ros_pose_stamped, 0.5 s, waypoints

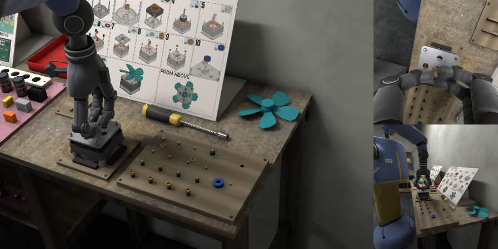R 619 2 68, -1 -1 -100, 35 94 -1, 3, tips 0 -15 159, 15 15 160, -15 6 159. Camera 787 -917 766, 2 79 -62, 99 -9 -7
pose: {position: {x: 0.6194, y: 0.0019, z: 0.0677}, orientation: {x: -0.178, y: -0.984, z: 0.005, w: 0.003}}
gripper: {position: 0.0032}
thumb: {thumb_x: 0.0000, thumb_y: -0.0152, thumb_z: 0.1588}
index: {index_x: 0.0152, index_y: 0.0146, index_z: 0.1599}
middle: {middle_x: -0.0152, middle_y: 0.0063, middle_z: 0.1589}

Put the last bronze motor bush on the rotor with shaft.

pose: {position: {x: 0.6195, y: 0.0015, z: 0.0695}, orientation: {x: -0.178, y: -0.984, z: 0.004, w: 0.002}}
gripper: {position: 0.0000}
thumb: {thumb_x: 0.0000, thumb_y: -0.0131, thumb_z: 0.1573}
index: {index_x: 0.0152, index_y: 0.0098, index_z: 0.1576}
middle: {middle_x: -0.0152, middle_y: 0.0066, middle_z: 0.1591}
